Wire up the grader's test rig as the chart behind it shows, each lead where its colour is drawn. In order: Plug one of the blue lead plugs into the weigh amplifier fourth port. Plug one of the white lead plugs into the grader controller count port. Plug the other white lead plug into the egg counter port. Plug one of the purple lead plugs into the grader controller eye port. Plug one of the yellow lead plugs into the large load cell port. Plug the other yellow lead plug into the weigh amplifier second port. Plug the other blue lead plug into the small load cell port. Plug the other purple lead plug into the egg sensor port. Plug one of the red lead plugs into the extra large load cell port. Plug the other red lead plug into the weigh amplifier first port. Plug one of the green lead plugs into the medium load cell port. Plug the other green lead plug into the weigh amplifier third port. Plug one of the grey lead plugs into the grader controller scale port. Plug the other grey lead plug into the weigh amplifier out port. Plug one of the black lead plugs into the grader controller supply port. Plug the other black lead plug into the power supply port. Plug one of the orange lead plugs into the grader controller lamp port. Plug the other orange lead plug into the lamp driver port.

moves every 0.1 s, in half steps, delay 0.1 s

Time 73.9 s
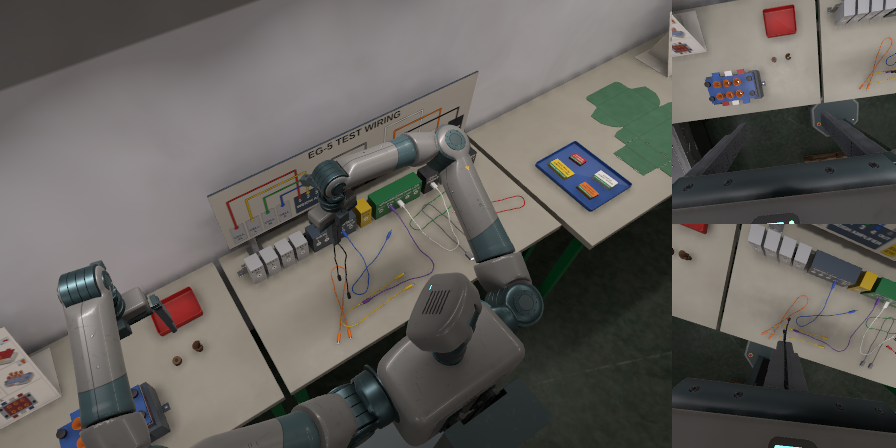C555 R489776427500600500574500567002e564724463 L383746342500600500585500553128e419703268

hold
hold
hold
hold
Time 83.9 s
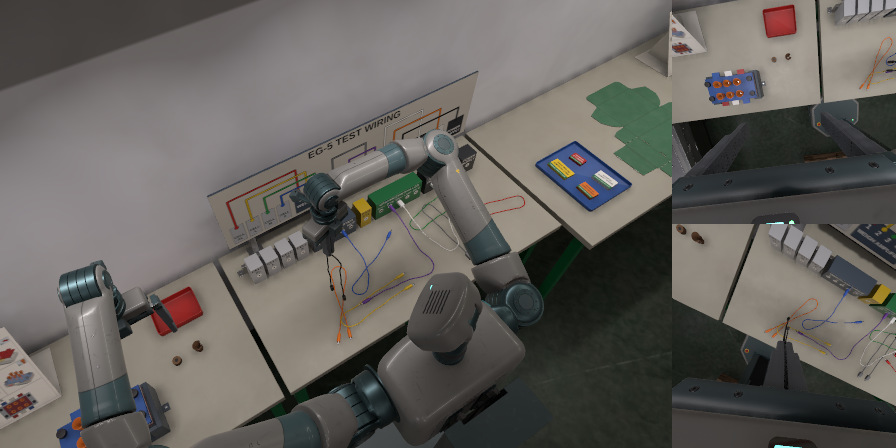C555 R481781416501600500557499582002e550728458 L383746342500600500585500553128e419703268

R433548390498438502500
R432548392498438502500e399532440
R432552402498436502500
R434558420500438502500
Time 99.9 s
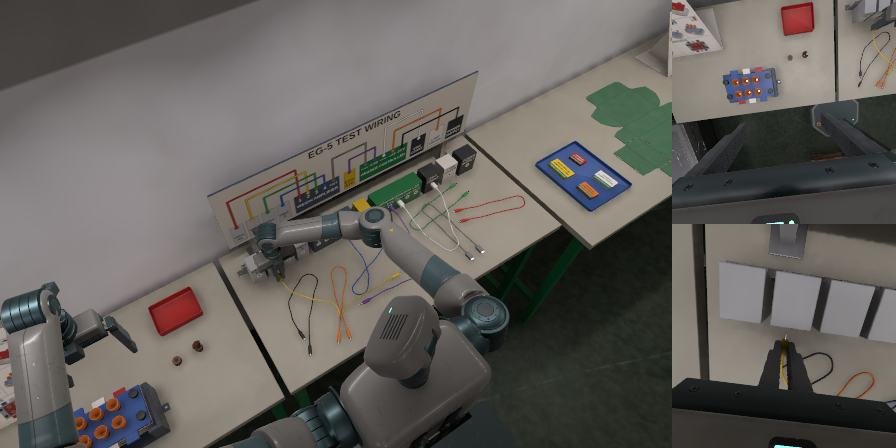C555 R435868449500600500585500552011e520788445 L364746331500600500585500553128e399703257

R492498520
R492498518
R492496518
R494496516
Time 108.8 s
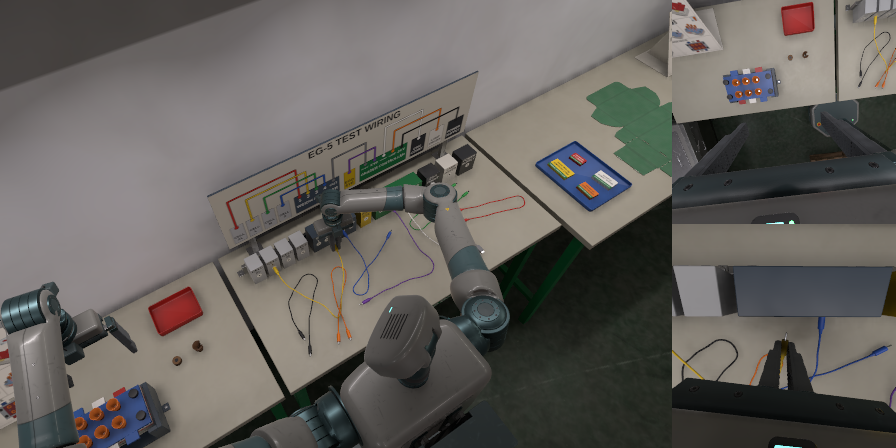C555 R484866477501600499589500546011e566786463 L363747331500600500585500553128e399703257

hold
hold
hold
hold
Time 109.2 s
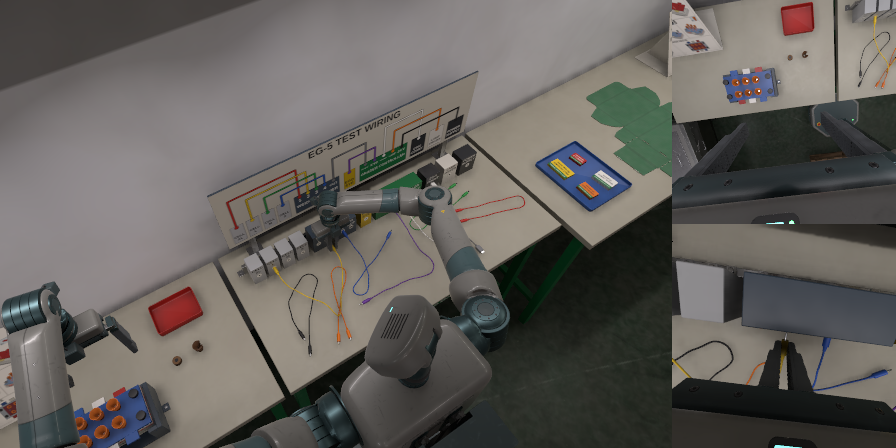C555 R483868479500600500586500552011e565787463 L364746331500600500585500553128e399703257

R498498506
R496498512
R494498516
R494500516
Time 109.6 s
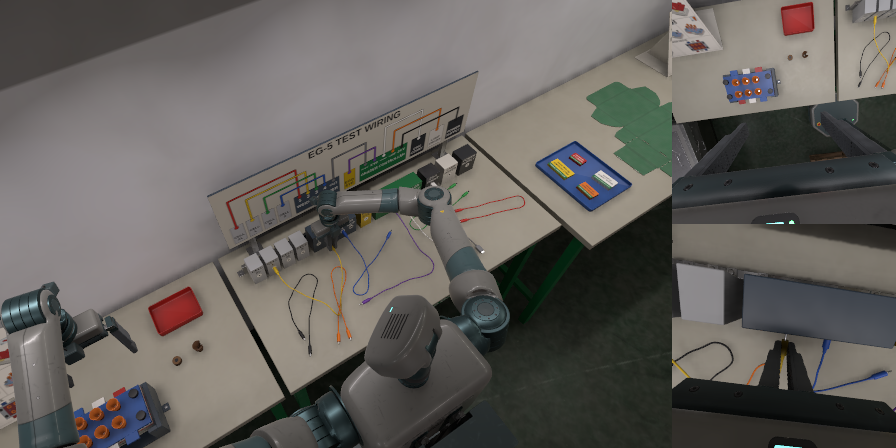C555 R482868480500600500586500552011e564787463 L364746331500600500585500553128e399703257

R494500514
R494498514
R494498512
R492498516
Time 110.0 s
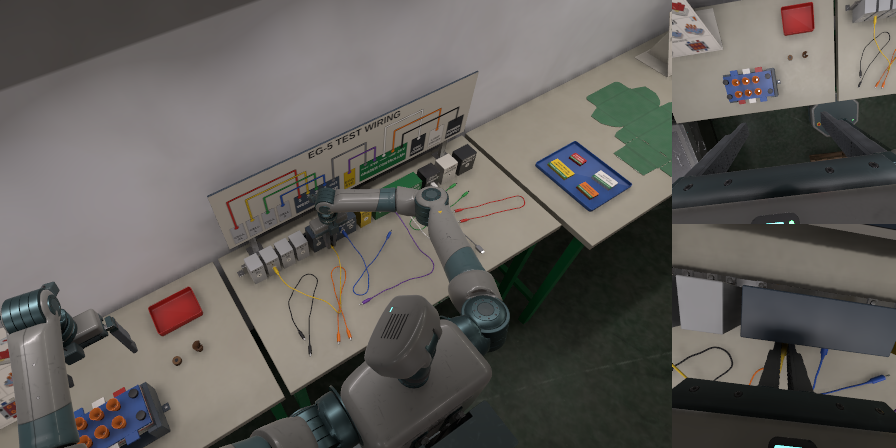C555 R481868482500600500586500552011e562787463 L364746331500600500585500553128e399703257

R492500516
R492500516
R492500518
R490500520
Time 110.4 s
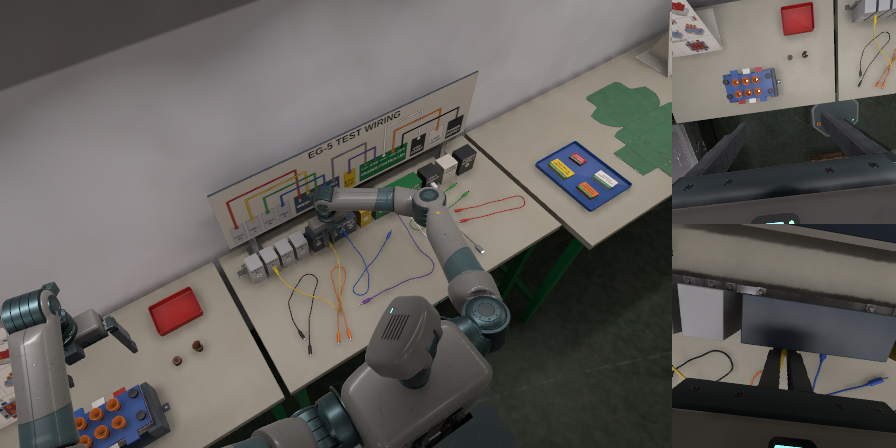C555 R480868483501600499586500552011e560787462 L364746330500600500585500553128e399703257

R492500520
hold
hold
hold
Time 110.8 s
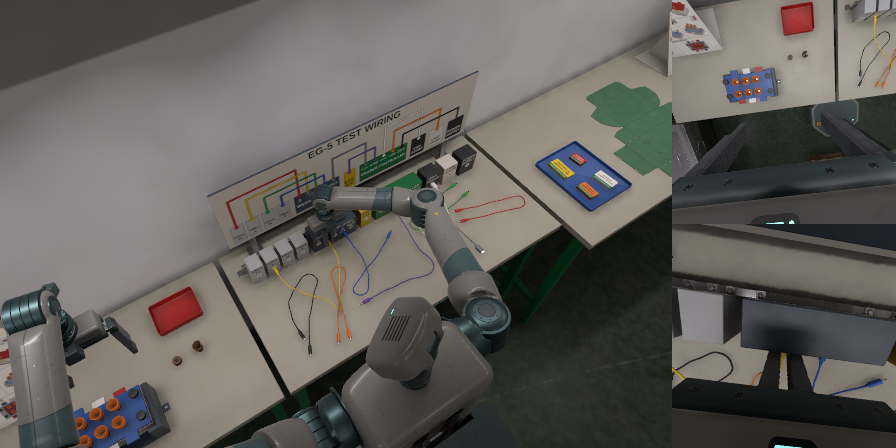C555 R479868484501600499585500552011e559787462 L364746330500600500585500553128e399703257

hold
R500500506
R504500500e508494504
R504500498
hold
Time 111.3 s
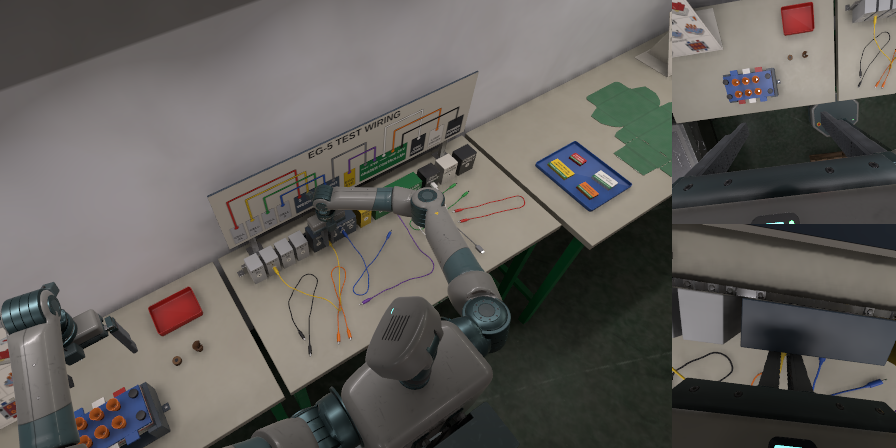C555 R479868484500600500586500552011e560786462 L364746331500600500585500553128e399703257

hold
hold
hold
R502498498500498500500
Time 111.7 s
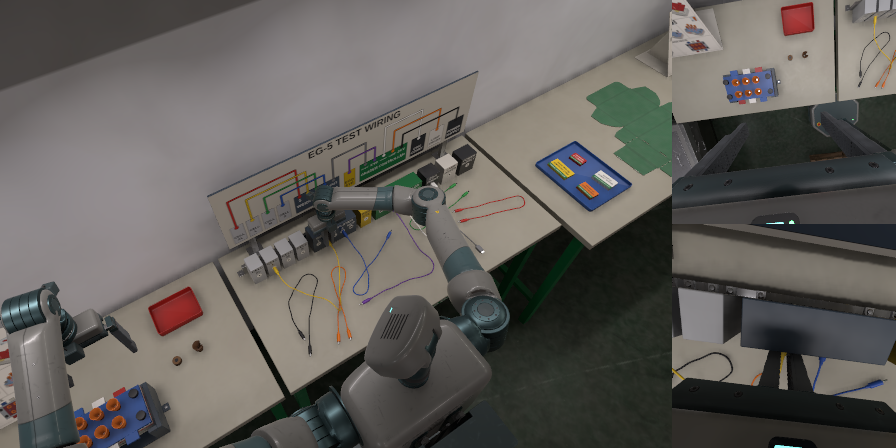C555 R479868484500600500586500552011e561786463 L364746331500600500585500553128e399703257

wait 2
R502498498500500500500
hold
R504498498500500500510
hold
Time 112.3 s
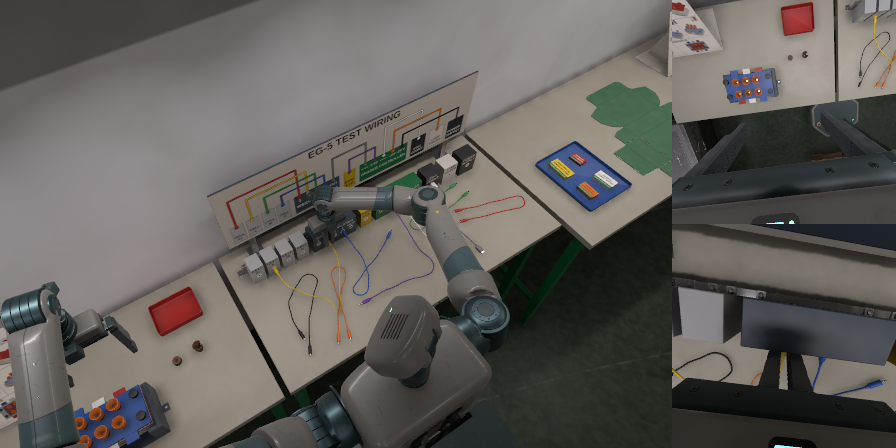C555 R479868484500600500585500552016e561786463 L364746331500600500585500553128e399703257

hold
hold
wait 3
R504480494
R510460484
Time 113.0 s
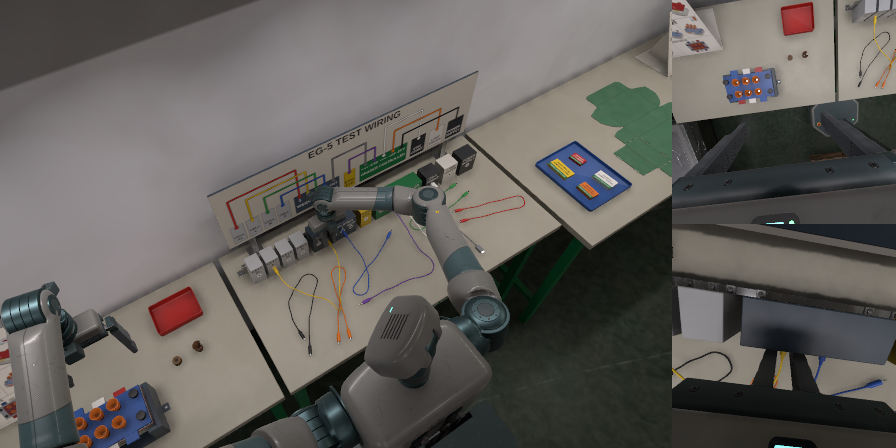C555 R479868484500600500585500552021e561786463 L364746331500600500585500553128e399703257

R531448465500504500500
R557450449500510500505
R587464462500524500500
R610478493500540500505e604486508
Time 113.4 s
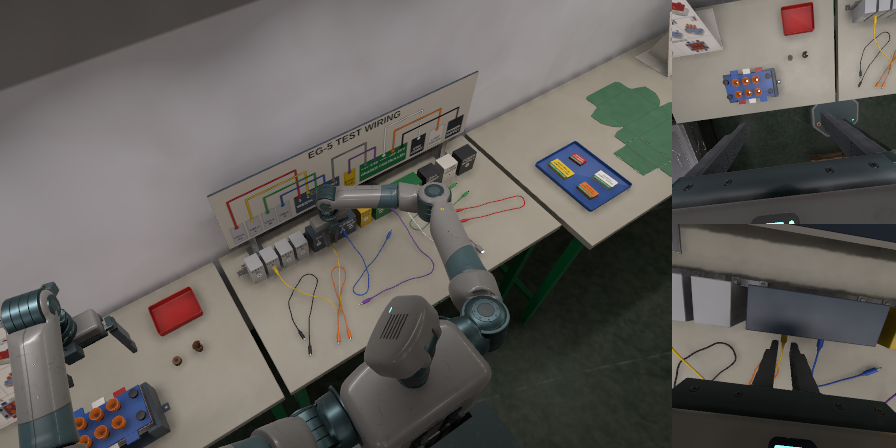C555 R484861479500600501587499550026e570782464 L364746331500600500585500553128e399703257

R623490523498552500500e608488505
R625496539498560500504
R625498547498562500500
R625498549498562500504
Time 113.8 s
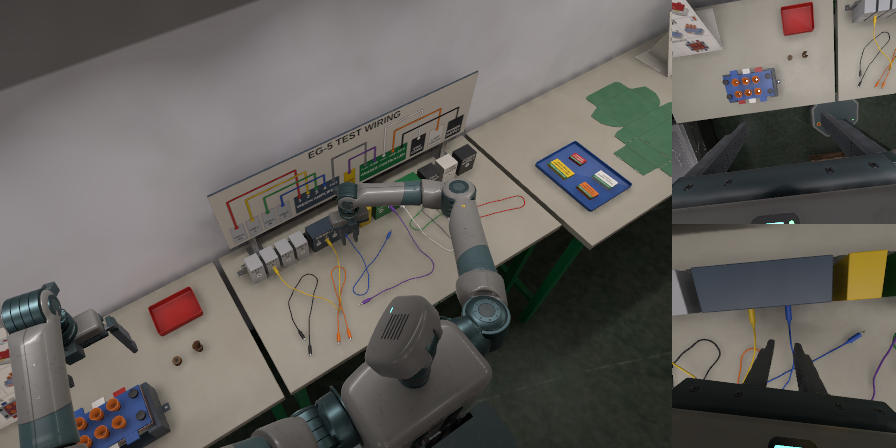C555 R504859482500600501597500523034e589781465 L364746331500600500585500553128e399703257

R625498551500562500500
R623502551500562500504
R615514547500564500500e580500482
R601530540500564500500e566508482
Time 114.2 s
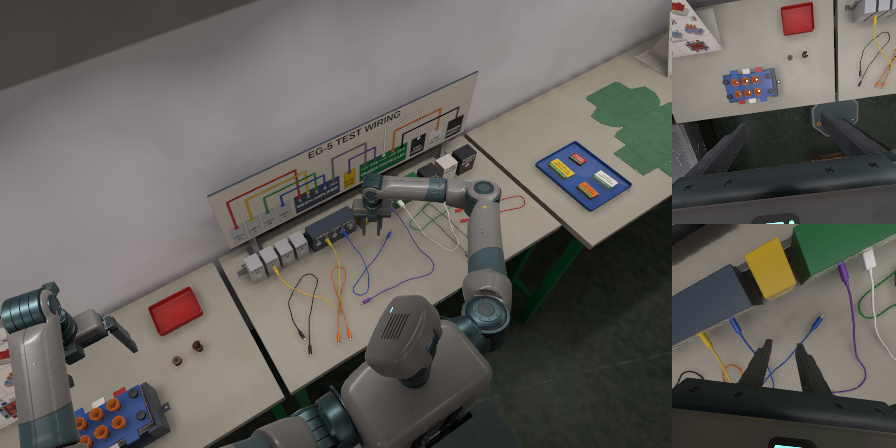C555 R523859490500600500599500487042e605781462 L364746331500600500585500553128e399703257

R571542530500556500500e540512487
R544546517500542500500
R520534506500526500500
R508516500500512500503
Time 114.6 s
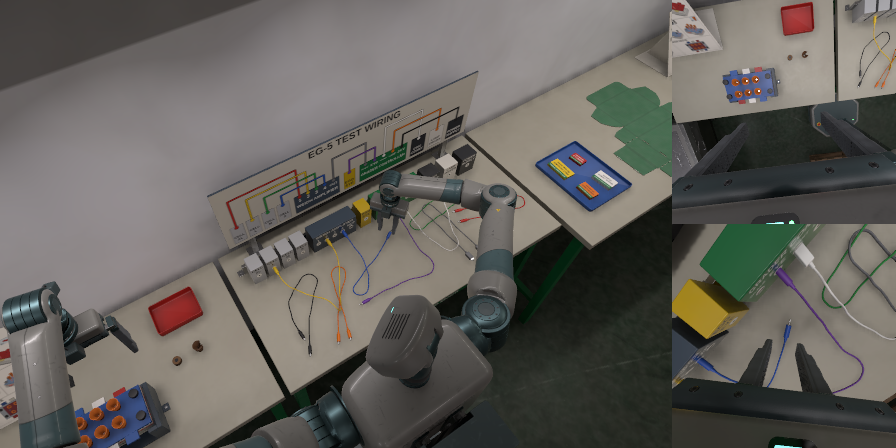C555 R535866495500600500591500458042e611783460 L364746331500600500585500553128e399703257

hold
R502500498
hold
hold
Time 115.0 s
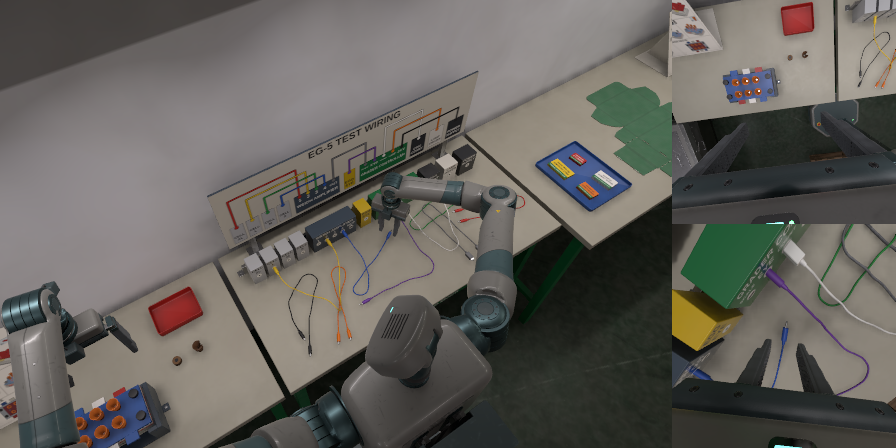C555 R535867495500600500589500455045e611783459 L364746331500600500585500553128e399703257

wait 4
R500498498
hold
hold
R504516506500500500481
R508534512500500500474
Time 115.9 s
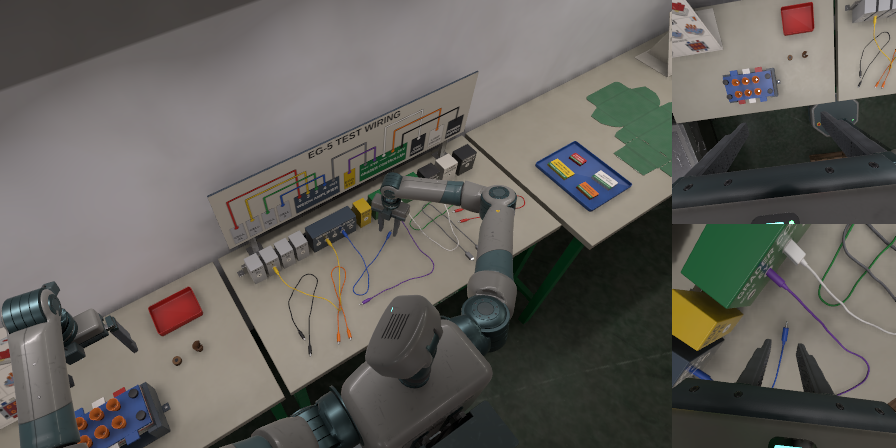C555 R535867495500600500589500455040e611784460 L364746331500600500585500553128e399703257

R508546512
R508548510
R506542506
R504534502
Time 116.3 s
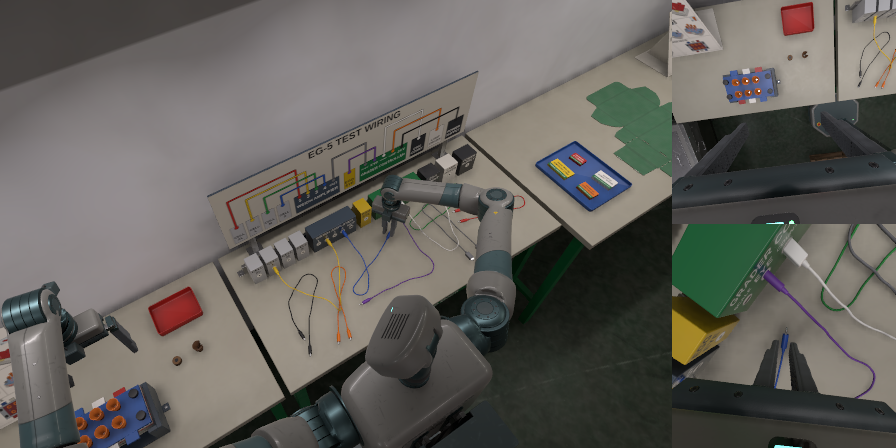C555 R536875497500600499589500455019e610787459 L364746331500600500585500553128e399703257

R502520500502500500500
hold
hold
hold
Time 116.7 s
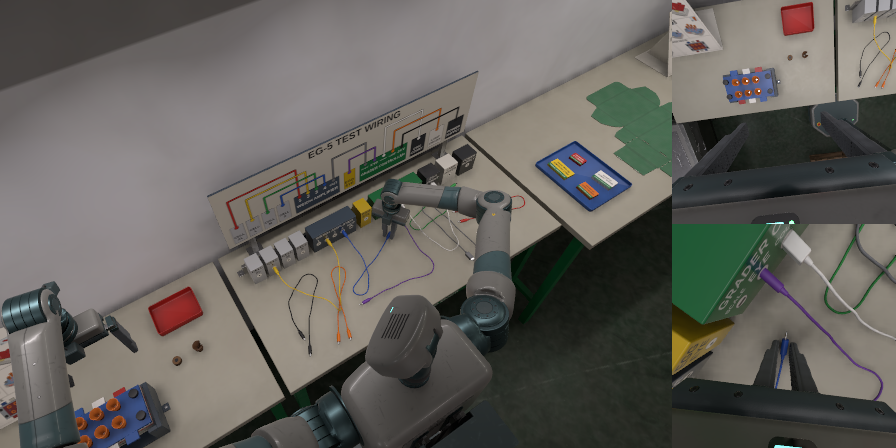C555 R536878497500600500589500455019e609789459 L364746331500600500585500553128e399703257

hold
R502498498500500500481
hold
hold
hold
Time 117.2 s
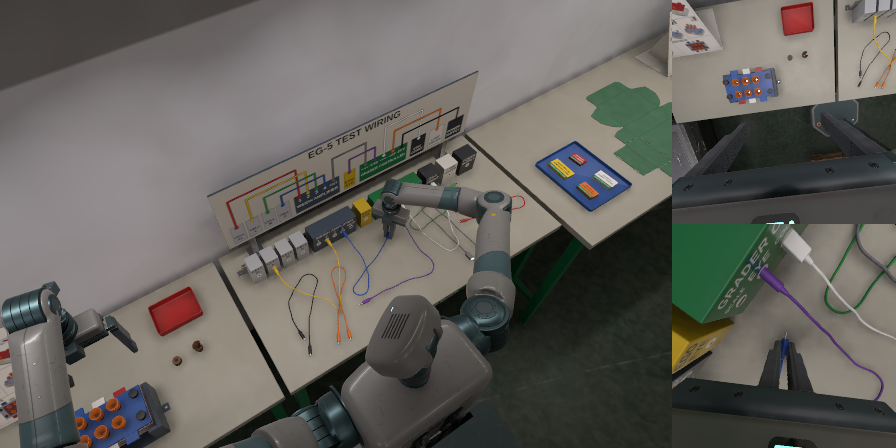C555 R536878497500600500589500455011e609789459 L364746331500600500585500553128e399703257

R500484500
R500462500500496500500
R496430498500488500500
R490402492500476500500e502454508
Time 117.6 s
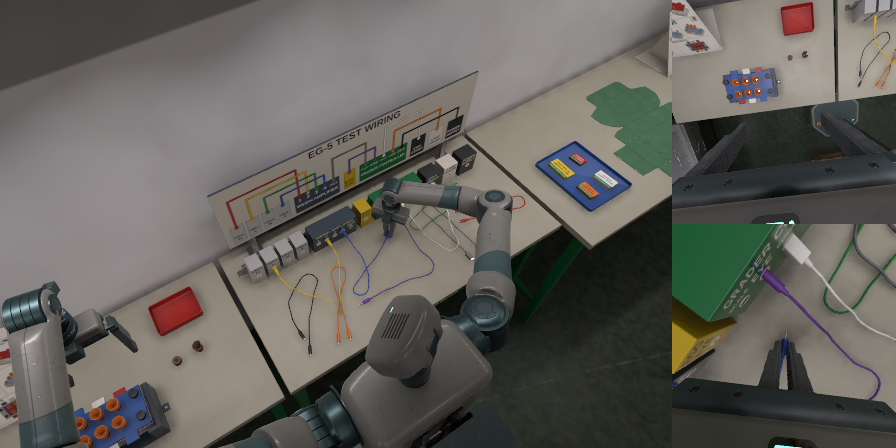C555 R536874497500600500590500457011e610787459 L364746331500600500585500553128e399703257

R464398479500466500500e482454514
R431418460500458500500e454464519
R401450444498456500500
R381476437500458500500
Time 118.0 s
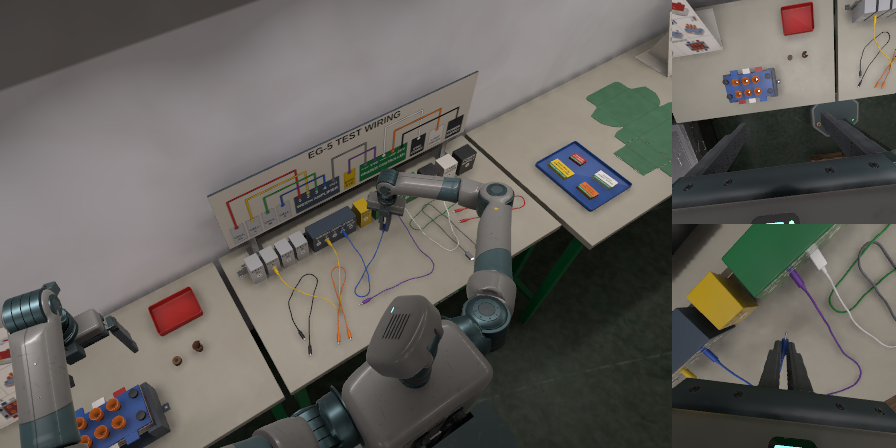C555 R527860492500600500597500477011e606780462 L364746331500600500585500553128e399703257

R374490433500460500500
R374498433500460500500
R374498431500462500500e384504511
R376498431500462500500
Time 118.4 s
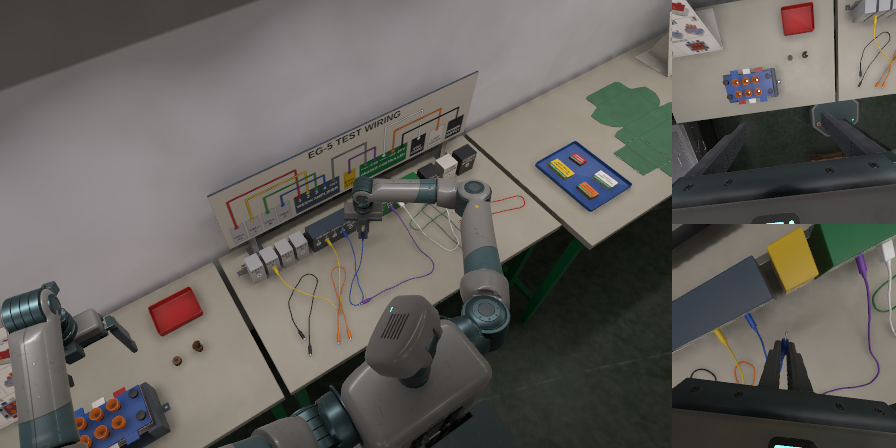C555 R506859482501600500600499500011e589782464 L364746331500600500585500553128e399703257

R374498431500462502500
R374498431500460502500
R374498433500460502500
R374500433500460502500e372506483
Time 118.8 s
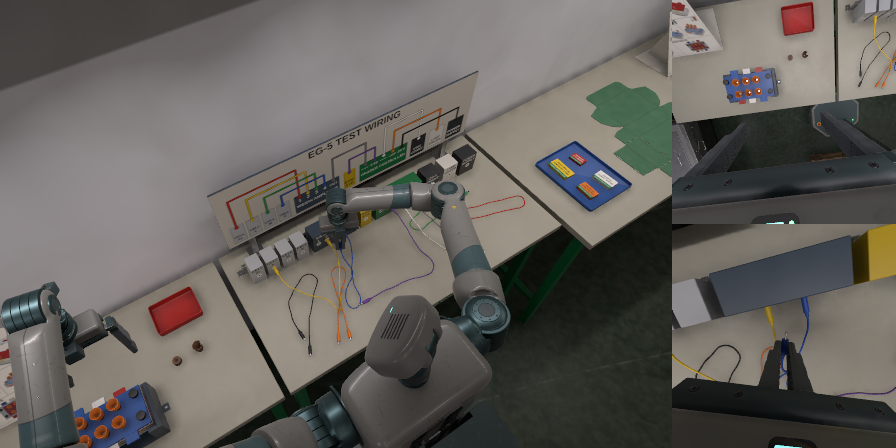C555 R485859471500600500597500522011e569783464 L364746331500600500585500553128e399703257

R379510443500460502500e375508477
R389526459500460502500e383514471
R410540482500464502500
R438548503500470502500
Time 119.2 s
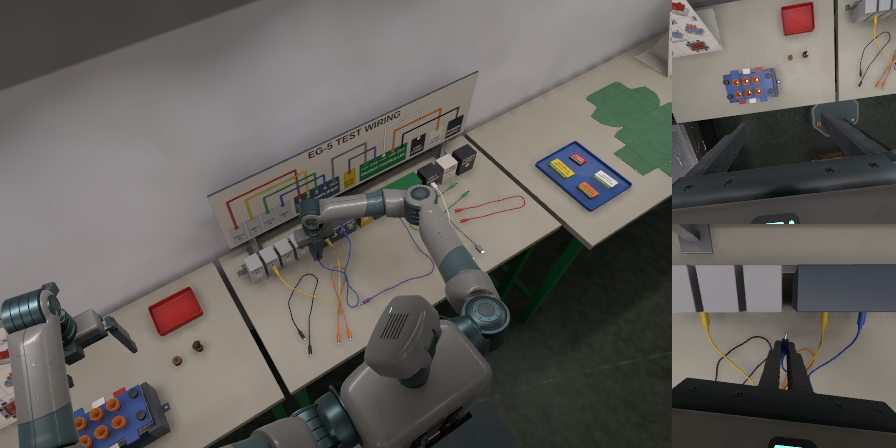C555 R465862464500600499590500544011e550784460 L364746331500600500585500553128e399703257

R466542511502478502500
R486526512
hold
hold
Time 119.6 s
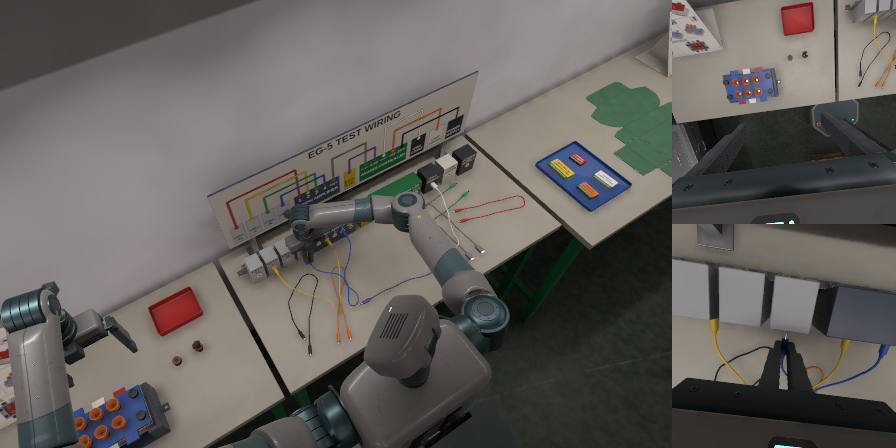C555 R460868465500600500585500552011e545787458 L364746331500600500585500553128e399703257

hold
hold
hold
hold
hold
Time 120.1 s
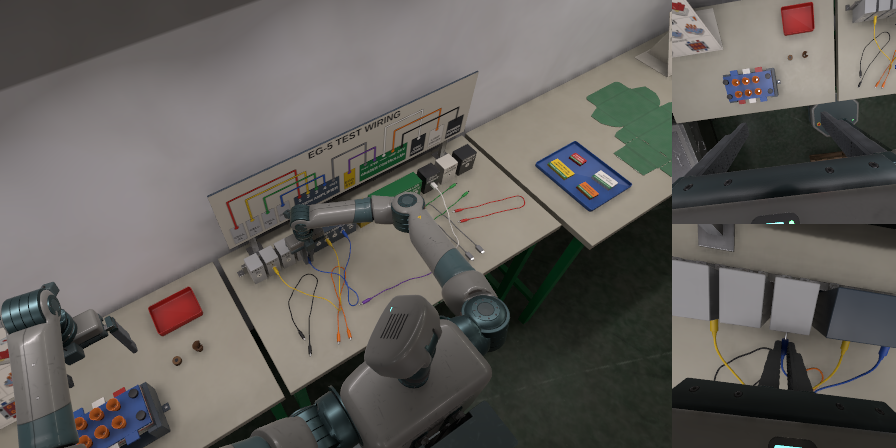C555 R460868465500600500585500552011e545787458 L364746331500600500585500553128e399703257

R504498500
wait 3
R500498506
R496498512
R492498516
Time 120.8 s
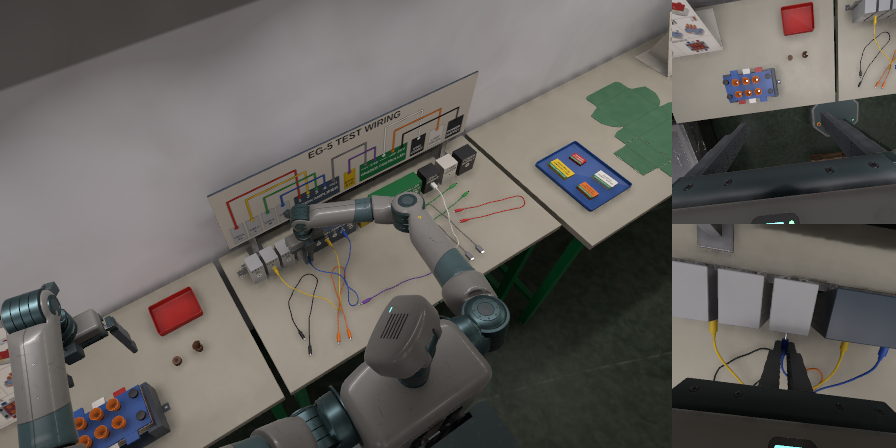C555 R460868466500600500585500552011e545787458 L364746331500600500585500553128e399703257

R490498518
R492498516
R492498516
R492498518
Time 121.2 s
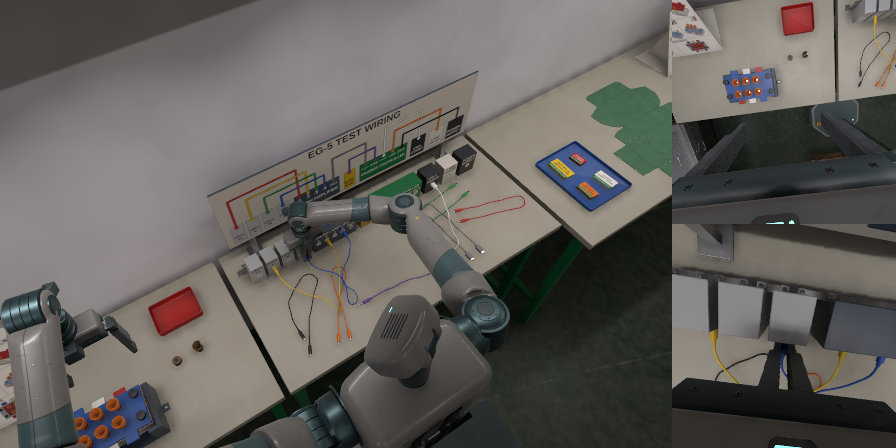C555 R459868469500600500585500552011e542787457 L364746331500600500585500553128e399703257

R492498520
R492498520
R489498522
hold
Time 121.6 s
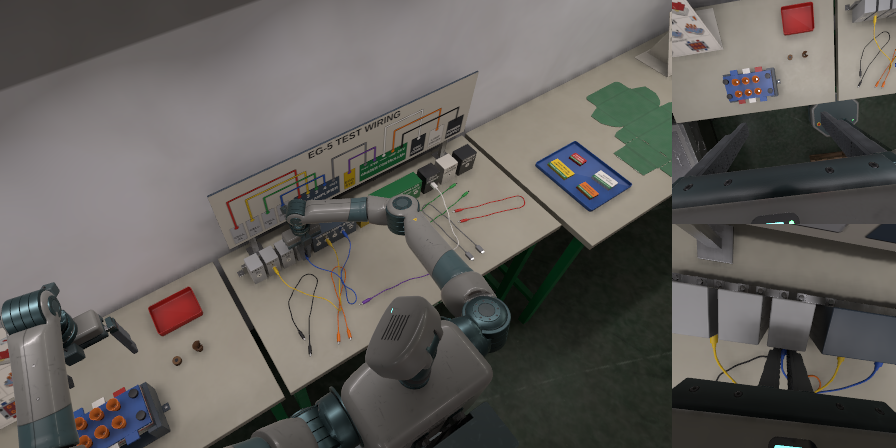C555 R457868471501600499585500552011e540788456 L364746330500600500585500553128e399703257

R494498514
hold
hold
R500498506
R504498498
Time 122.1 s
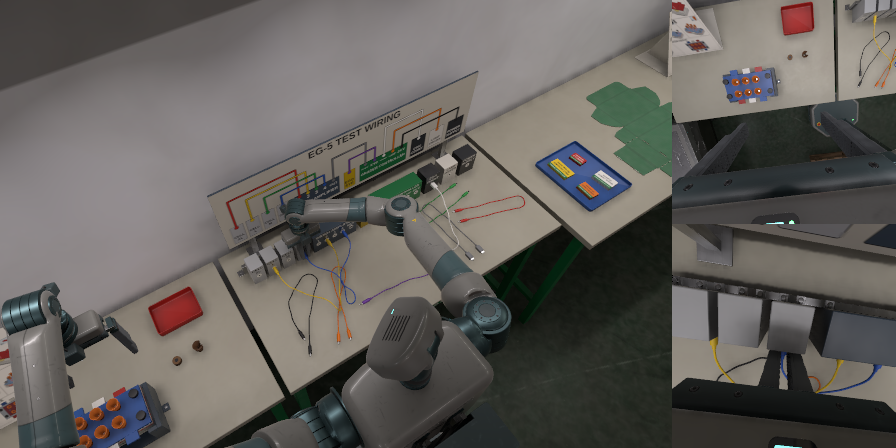C555 R457868471501600499585500552011e539788456 L364746330500600500585500553128e399702257

hold
R504498496
hold
hold
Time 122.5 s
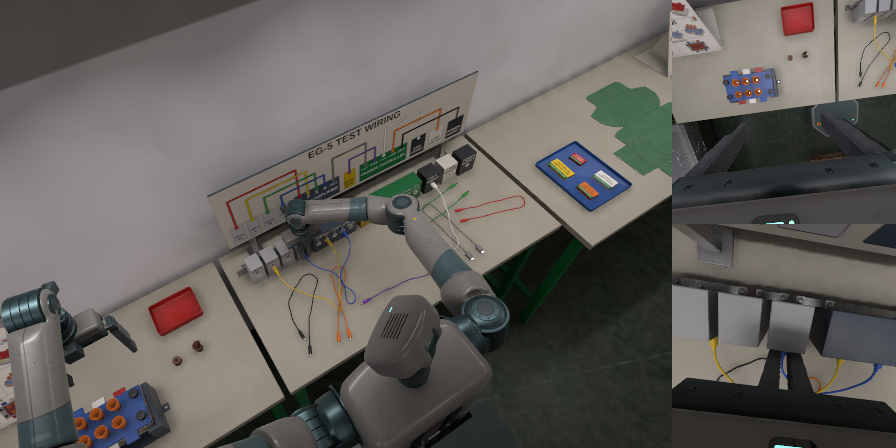C555 R457868471500600500585500552011e541788457 L364746331500600500585500553128e399703257

hold
hold
R504498498500500500511
hold
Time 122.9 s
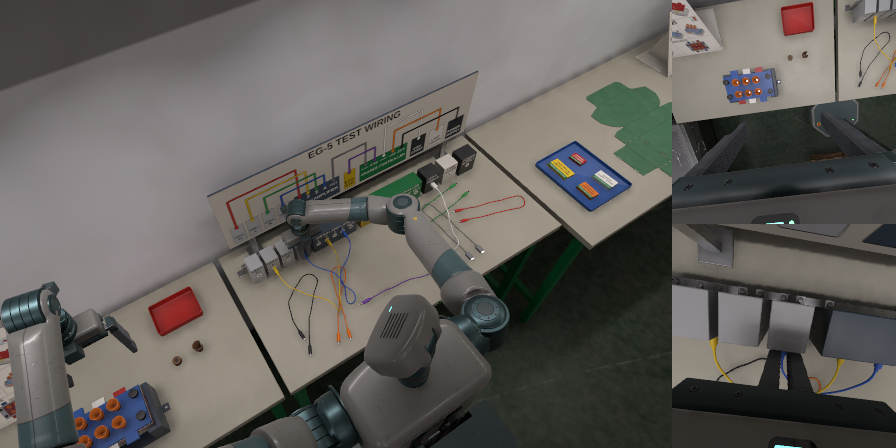C555 R457868471500600500585500552012e541788457 L364746331500600500585500553128e399703257

hold
hold
hold
hold
R506476492
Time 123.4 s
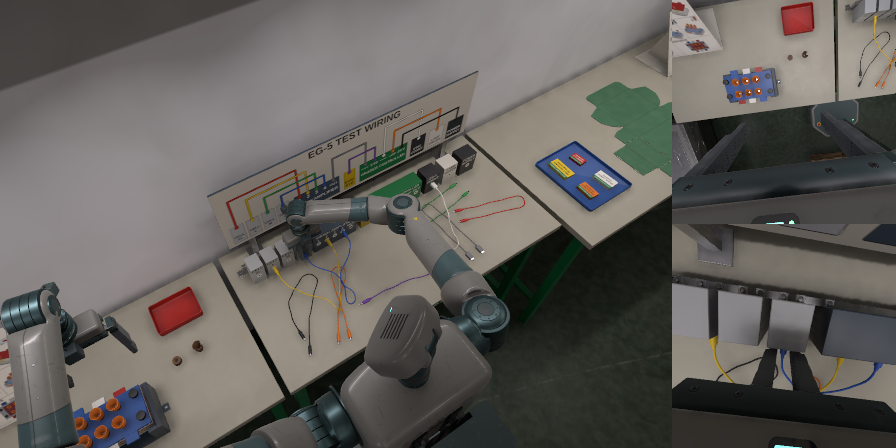C555 R458868470500600500585500552022e541788457 L364746331500600500585500553128e399703257

R514454480e510476510
R535444455500494500500e536466521
R562450429500482500504
R588468414498460500500
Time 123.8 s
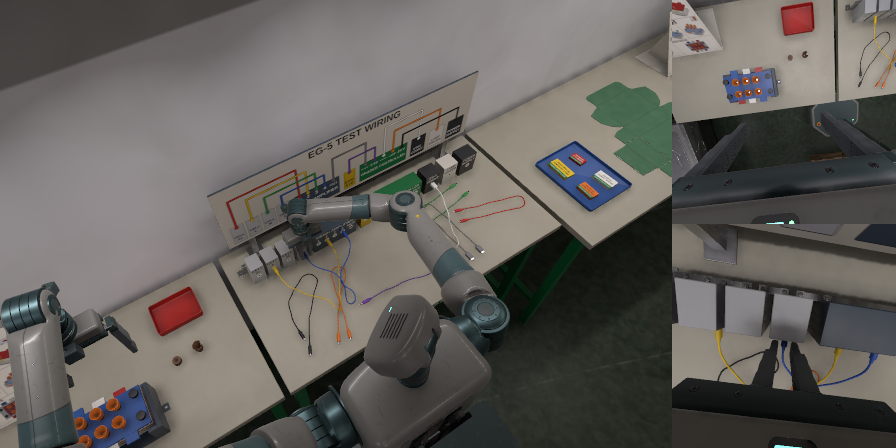C555 R460862466500600501585500553022e547783460 L364746331500600500585500553128e399703257

R608480415498438500504
R620492419498420498500
R626496421498410498504
R626498423498406498500e600490514
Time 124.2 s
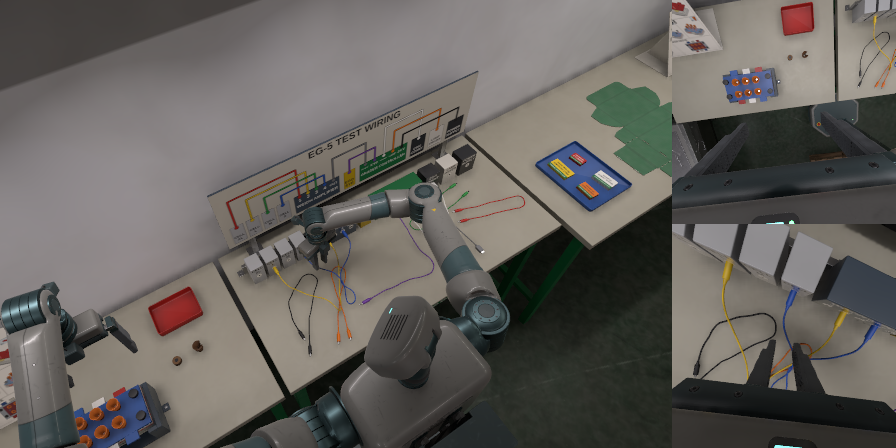C555 R477859453499600501562500579034e564782464 L364746331500600500585500553128e399703257

R628500423498404498504e598488510
R626500423498404498500e598486508
R626502423498404498504
R618512429498402498500
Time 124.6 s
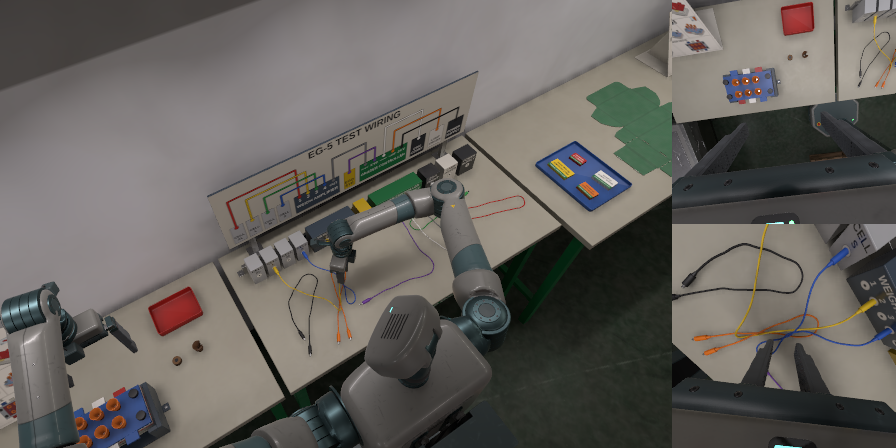C555 R497859440500600501513499599042e580780465 L364746331500600500585500553128e399703257

R605526438498404498500
R577542454498416498500
R549548471500434500500
R524536487500458500500
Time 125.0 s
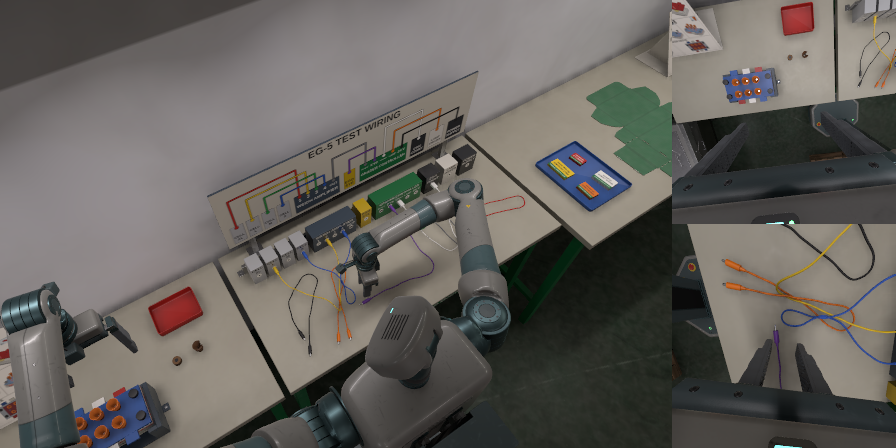C555 R513863431500600500462500592042e590782464 L364746331500600500585500553128e399703257

R510520494500480500503
hold
hold
hold
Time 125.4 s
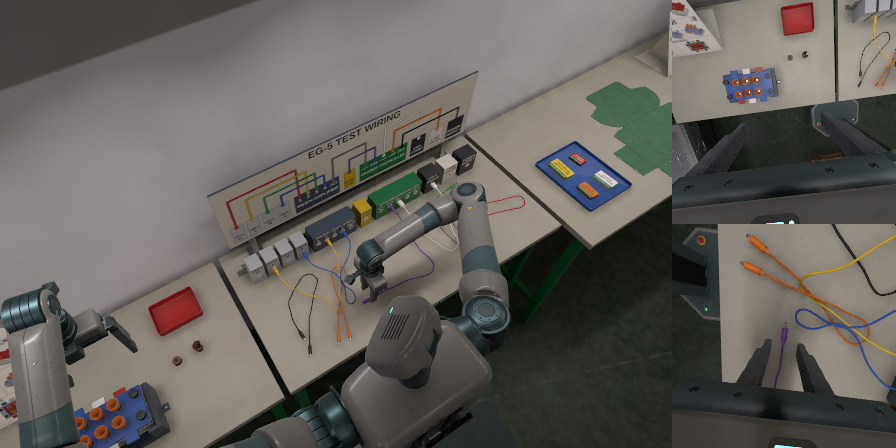C555 R514867430500600500450500587045e590783464 L364746331500600500585500553128e399703257

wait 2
R496518496500500500481
R490536494500500500474
R490548492e480524498
R492548494
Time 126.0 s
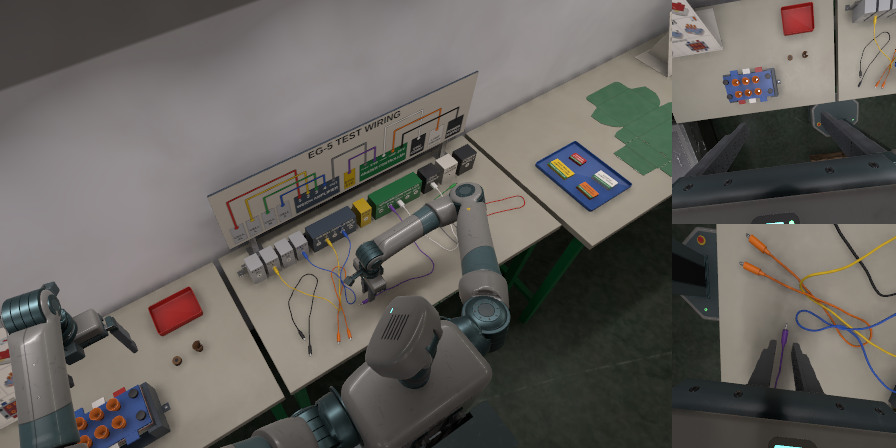C555 R513871429500600500450500587019e588786464 L364746331500600500585500553128e399703257

R496542496
R498534496
R500520498
R502510500
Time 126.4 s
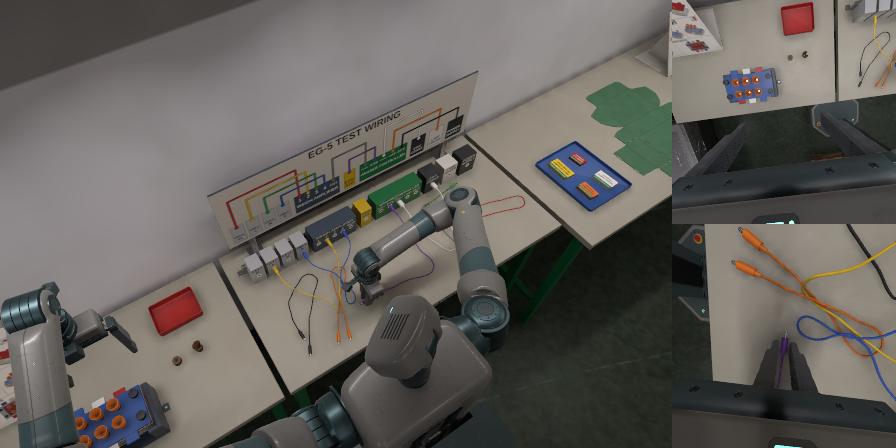C555 R512878428500600500450500587019e587789463 L364746331500600500585500553128e399703257

hold
hold
hold
R502498498500500500481
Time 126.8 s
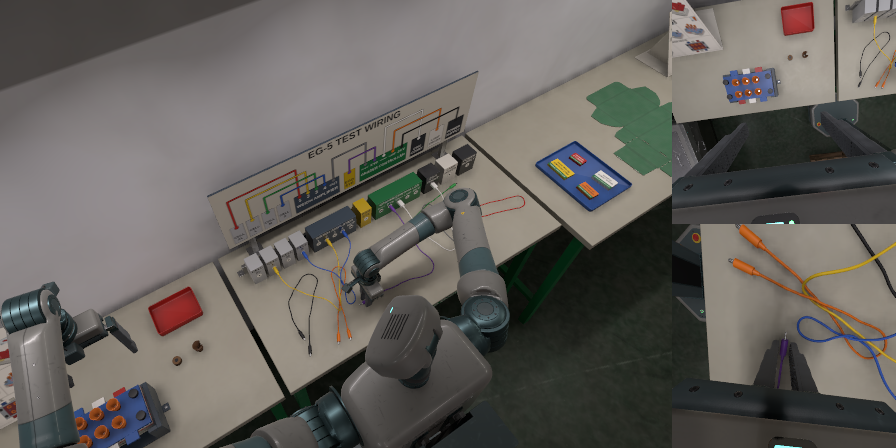C555 R512878429500600500450500587019e587790463 L364746331500600500585500553128e399703257

hold
hold
hold
R502494500
R502474500500504500500
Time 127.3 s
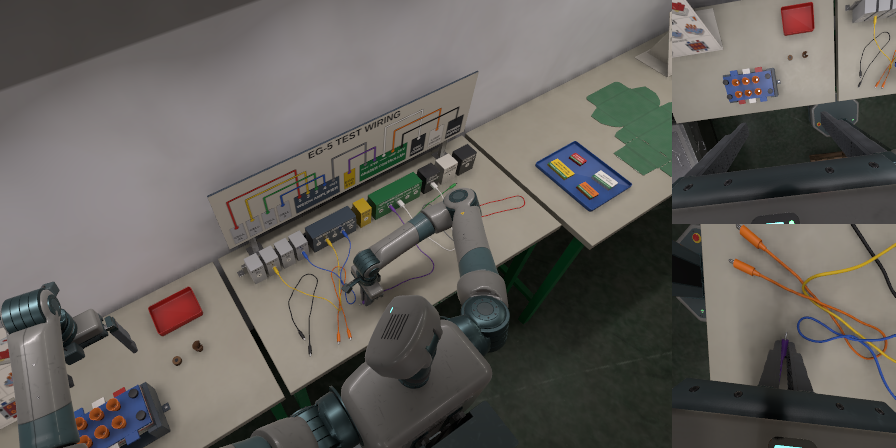C555 R512878428500600500450500587011e587790463 L364746331500600500585500553128e399703257

R502446502500510500500
R504414510500532500500
R507394524500552500500
R513408560500568500500
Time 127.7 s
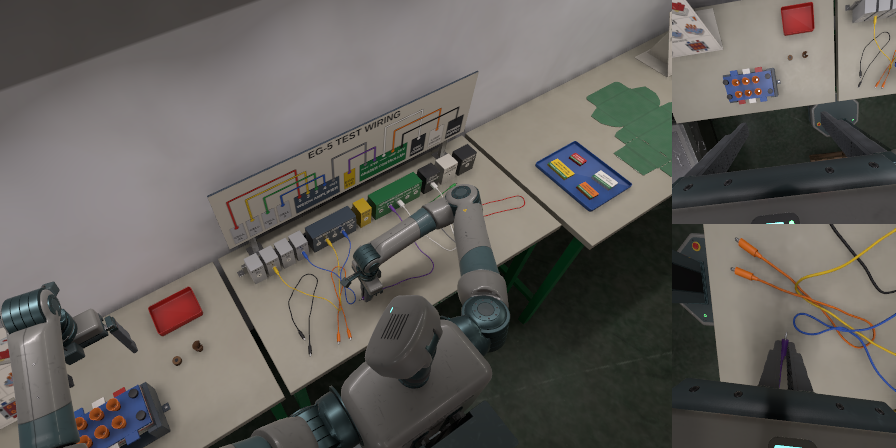C555 R512867430500600500463500593011e588784464 L364746331500600500585500553128e399703257

R520436598500574500500
R525468627498574500500
R527486641500572500500e556482493
R527494645500570500500e548486493
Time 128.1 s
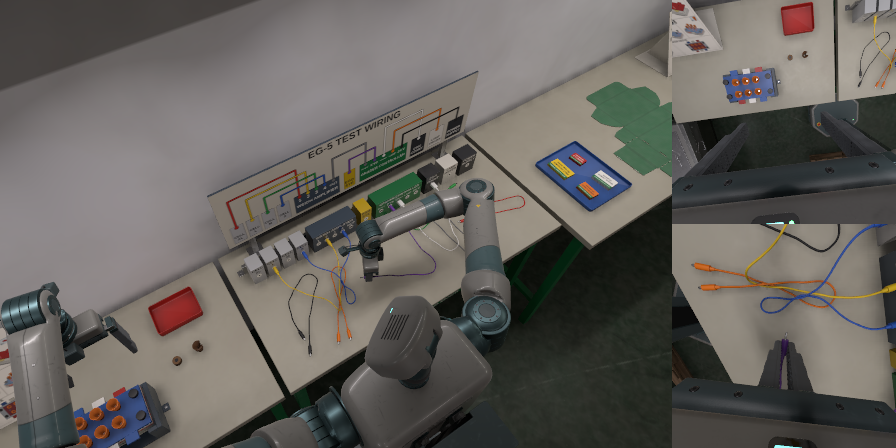C555 R515859448500600499504501600011e598779463 L364746331500600500585500553128e399703257

R527498645502568500500e534490495
R527498645502568500500e522492497
R527498645502568500500
R525498645502568500500
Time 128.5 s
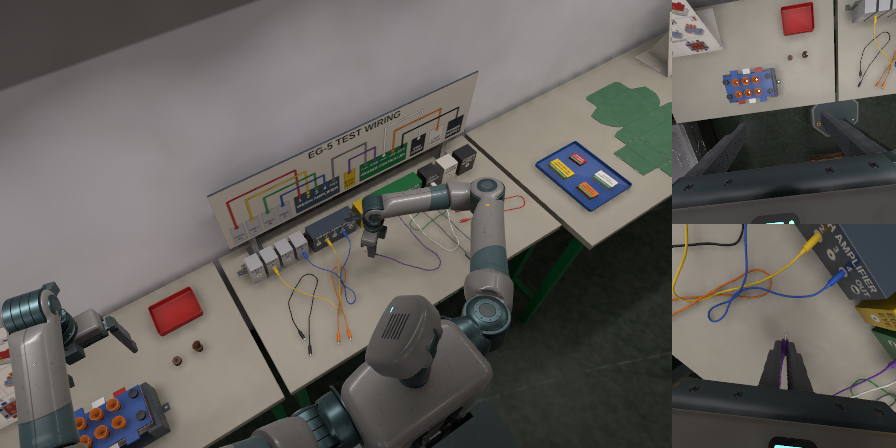C555 R519859472500600499542501591011e603777463 L364746331500600500585500553128e399703257

R523504641502568500500
R515520628504568500500
R505536612504564500500
R496548586504554500500
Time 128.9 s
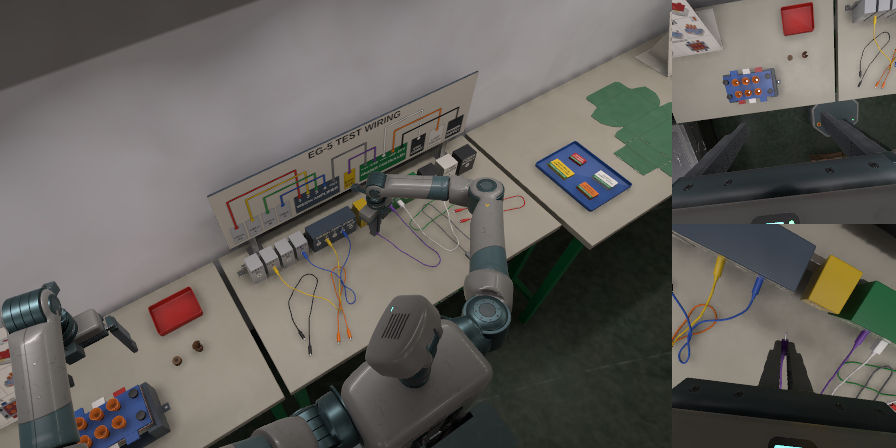C555 R522861494500600499573501568011e600779463 L364746331500600500585500553128e399703257

R491548560502542500500
R491536532502526500500
hold
hold
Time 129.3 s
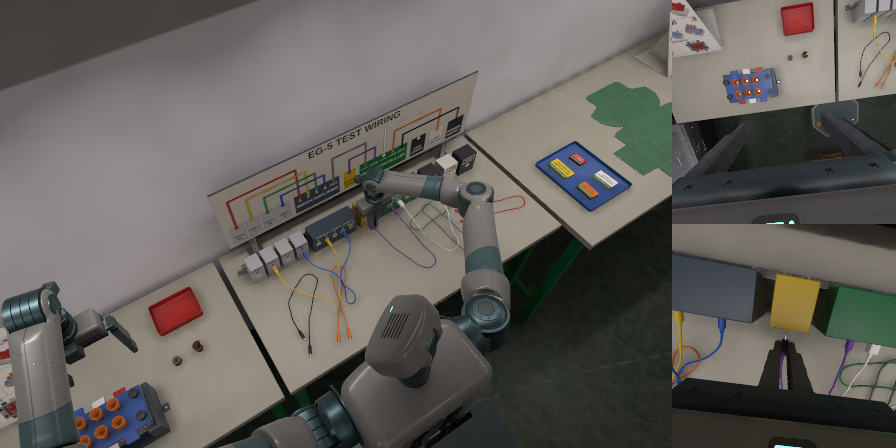C555 R521868502500600500585500553011e595783463 L364746331500600500585500553128e399703257

hold
hold
hold
hold
hold
